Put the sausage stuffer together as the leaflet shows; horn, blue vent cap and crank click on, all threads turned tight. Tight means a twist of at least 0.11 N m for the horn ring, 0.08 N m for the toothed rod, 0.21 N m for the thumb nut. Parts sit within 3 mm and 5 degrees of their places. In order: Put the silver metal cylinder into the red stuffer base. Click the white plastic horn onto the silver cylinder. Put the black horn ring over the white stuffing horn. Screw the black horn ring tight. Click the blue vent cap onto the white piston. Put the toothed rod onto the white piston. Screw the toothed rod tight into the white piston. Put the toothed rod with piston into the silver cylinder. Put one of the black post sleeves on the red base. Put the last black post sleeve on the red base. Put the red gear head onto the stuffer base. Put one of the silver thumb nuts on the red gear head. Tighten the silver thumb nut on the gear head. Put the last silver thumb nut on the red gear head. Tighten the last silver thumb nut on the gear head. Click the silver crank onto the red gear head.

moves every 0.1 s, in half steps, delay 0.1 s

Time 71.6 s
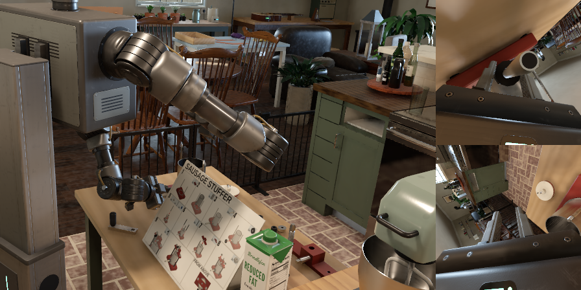C521 R516634632549558566466582454029e535608534 L466699636546543578463429561045e401632627

L500498500
hold
L500498500500500500510
hold
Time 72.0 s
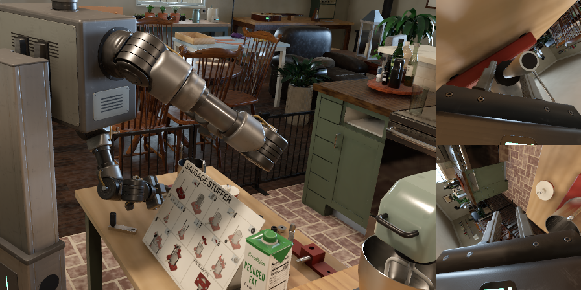C521 R516634632549558566466582454029e535608534 L466699636546543578464429561045e401632627

hold
L499500498
L499504498487500491500
L501508496449500469500
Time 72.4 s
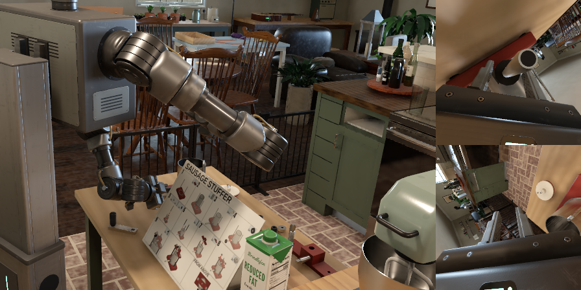C521 R516634632549558566466582454029e535608534 L467699635546544577463431562055e401632627

L503508495414500448500
L505500496396500434500e346514617
L507494496391500432500
L506492492391502432500e356496577
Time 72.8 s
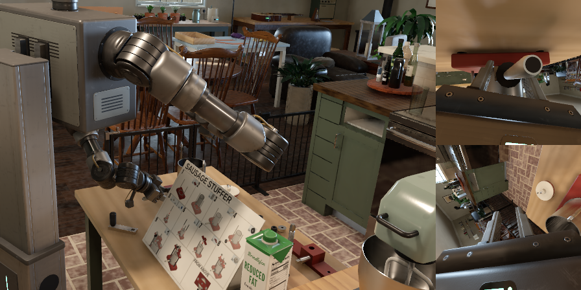C521 R516634633549558566466582454029e535608534 L467700635566561544448495585055e377634646

L505494488388502430500e382492553
L504496486391504432500e416494526
L504496491389504434500e442510494
L502492493389504432500e469526459
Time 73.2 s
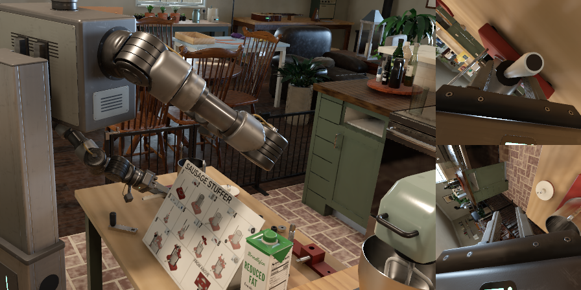C521 R516634632549558566466582454029e536607534 L469699633591542505464571560055e359634652

L498492494404502442500e493536440
L496496493442502465500
hold
hold
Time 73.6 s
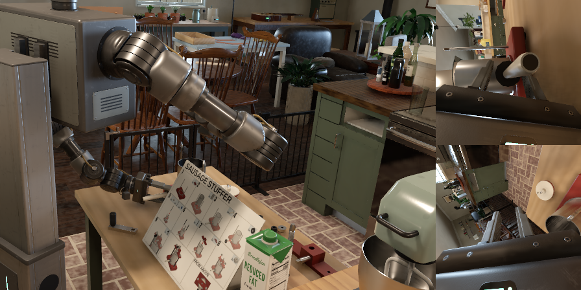C521 R516634632549558566466582454029e535608534 L469698632598516490487597522055e358639644

L500500500500500500500
L498500501500500500460
L498500501500500500460
L500500500500500500460
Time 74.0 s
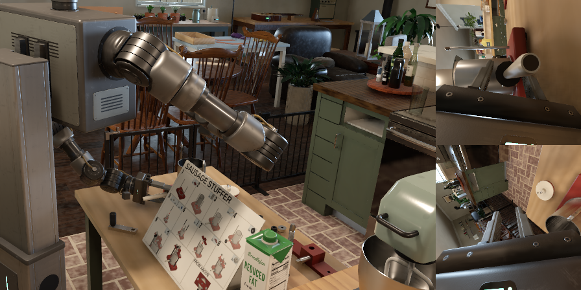C521 R516634632549558566466582454029e535608534 L469698632598515490487597522052e358639644

L500500500500500500460
L502498499500500500490
L500498500500500500490
L500498500502500501490
L500500500517500510500
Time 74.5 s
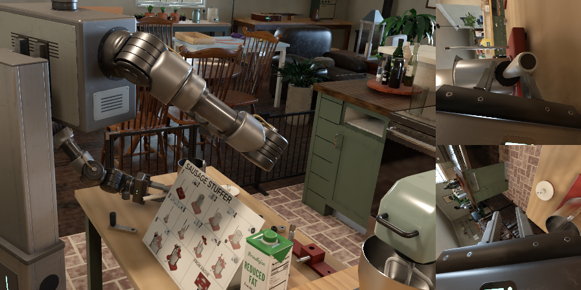C521 R516634632549558566466582454029e535608534 L469698632598515491487597522045e358639644

L501502502538500522500
L501504502565500539500
L499506504588500554500e517468551
L498506507603500562500
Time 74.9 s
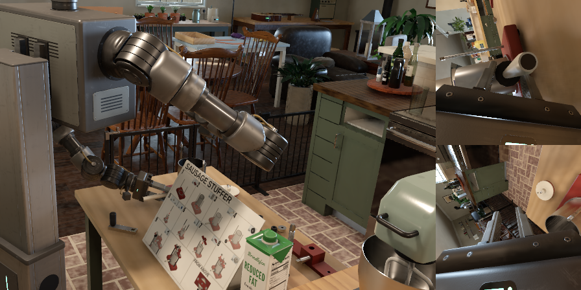C521 R516634632549558566466582454029e535608534 L469699633594535499470582549045e358635652

L496504507608502565500e563492503
L496502509608500565500e590504472
L496500507608500565500e620506447
L494500508609500566500
